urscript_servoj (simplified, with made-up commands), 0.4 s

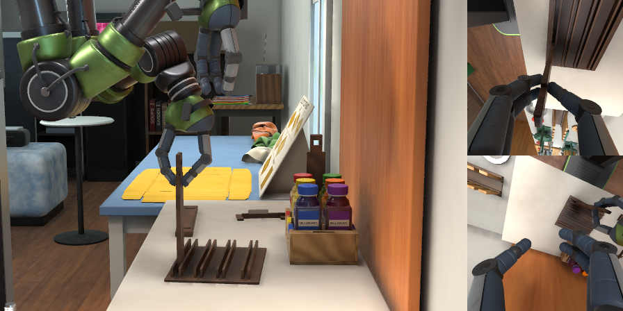R joints 5 4 136 -36 -112 -143, 427 -313 357, 0 1 -100, -43 90 0, 41, tips 0 -30 145, 12 28 147, -12 29 146. L joints -54 2 105 -17 -74 -126, 347 -157 179, -14 -24 -96, 99 -11 -12, 3, tips 0 10 145, 12 -11 146, -12 -10 147. Torso joints 773. Base. Camera 475 -1487 425, -2 99 -15, 100 2 0
right: servoj([0.0901, 0.0742, 2.3665, -0.6360, -1.9551, -2.4918])
right: rq_move(172)
right: set_thumb([0.000, -0.030, 0.145])
right: set_index([0.012, 0.028, 0.147])
right: set_middle([-0.012, 0.029, 0.146])
left: servoj([-0.9452, 0.0295, 1.8287, -0.2889, -1.2985, -2.2034])
left: rq_move(248)
left: set_thumb([0.000, 0.010, 0.145])
left: set_index([0.012, -0.011, 0.146])
left: set_middle([-0.012, -0.010, 0.147])
set_torso([0.773])
set_base([0.000, 0.000, 0.0000])

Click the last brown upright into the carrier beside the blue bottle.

right: set_thumb([0.000, -0.029, 0.145])
right: set_middle([-0.012, 0.028, 0.146])
left: servoj([-0.9431, 0.0408, 1.8728, -0.2839, -1.3510, -2.2214])
left: rq_move(255)
left: set_thumb([0.000, -0.018, 0.127])
left: set_index([0.012, 0.011, 0.135])
left: set_middle([-0.012, 0.014, 0.134])
set_base([0.000, 0.000, -0.0004])
